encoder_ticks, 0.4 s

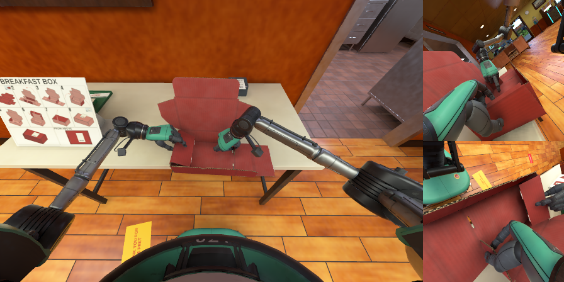R joints 47 34 -61 99 53 -74 -57, 470 -91 835, 39 -33 -86, -18 89 -42, 28, tips 19 32 123, 18 45 123, -2 105 123, -10 43 56, -22 42 51. L joints 23 33 -19 81 104 -79 -85, 454 139 862, 3 -51 -86, -2 86 -51, 29, tips 15 -17 124, 15 -76 125, 6 -45 68, -10 -41 64, -22 -39 58. Torso joints 300. Base. Head 0 48. Camera 104 1 1349, 62 0 -79, 0 -100 0
2584,2440,1358,3178,2654,1201,1395,28,19,32,123,18,45,123,-2,105,123,-10,43,56,-22,42,51,2312,2423,1831,2968,3227,1151,1079,29,15,-17,124,15,-76,125,6,-45,68,-10,-41,64,-22,-39,58,300,0,0,2048,2049,2593

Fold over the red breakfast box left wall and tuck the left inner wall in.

2588,2430,1343,3159,2640,1185,1397,13,19,60,112,21,25,113,2,107,125,-10,43,56,-21,42,51,2330,2425,1823,2974,3236,1109,1090,33,15,-14,124,15,-80,125,6,-45,69,-10,-41,65,-22,-39,58,299,0,0,2048,2049,2593
